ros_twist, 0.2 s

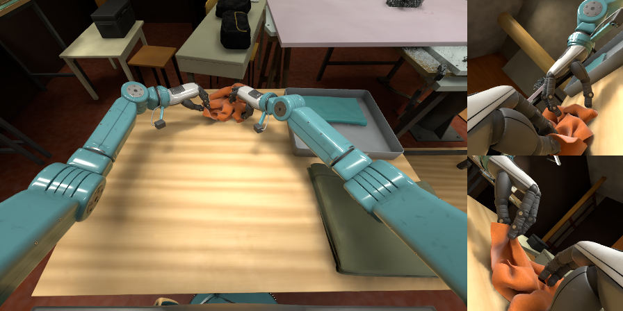R 728 -16 764, 38 32 -87, 66 56 50, 55, tips 15 12 124, 21 81 125, 4 82 125. L 711 99 785, 29 -47 -83, -45 70 -55, 0, tips 15 -39 126, 21 -53 126, 5 -50 127. Base. Head 0 55. Camera 199 0 1218, 57 0 -82, 0 -100 0

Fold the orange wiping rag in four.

right_twist: {linear: {x: 0.010, y: 0.012, z: -0.030}, angular: {x: 0.00, y: 0.00, z: 0.00}}
right_gripper: {position: 0.055}
right_thumb: {thumb_x: 0.000, thumb_y: 0.000, thumb_z: 0.000}
right_index: {index_x: 0.000, index_y: 0.000, index_z: 0.000}
right_middle: {middle_x: 0.000, middle_y: 0.000, middle_z: 0.000}
left_twist: {linear: {x: 0.000, y: 0.000, z: 0.000}, angular: {x: 0.00, y: 0.00, z: 0.00}}
left_gripper: {position: 0.000}
left_thumb: {thumb_x: 0.000, thumb_y: 0.000, thumb_z: 0.000}
left_index: {index_x: 0.000, index_y: 0.000, index_z: 0.000}
left_middle: {middle_x: 0.000, middle_y: 0.000, middle_z: 0.000}
cmd_vel: {linear: {x: 0.000, y: 0.000}, angular: {z: 0.00}}
head: {pan: 0.00, tilt: 0.00}
